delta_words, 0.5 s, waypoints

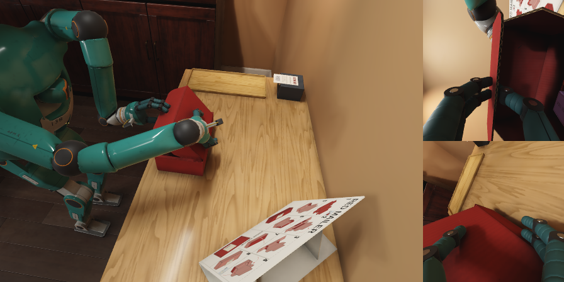R -2 611 629, 23 64 74, 40 63 -67, 90, tips 0 -54 145, 12 53 147, -12 53 147. L -139 535 630, 95 -28 -15, 27 96 -6, 0, tips 0 6 145, 12 -8 146, -12 -8 146. Base. Camera 1499, 2 73 68, 100 -3 0

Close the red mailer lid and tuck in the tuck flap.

R left 1 down 1 away 1 ccw 1 tipright 1 close 1t500500500i500501500m500499500 L left 5 down 13 away 2 tipaway 2 tipleft 13 open 4t500504501i500496501m500496501
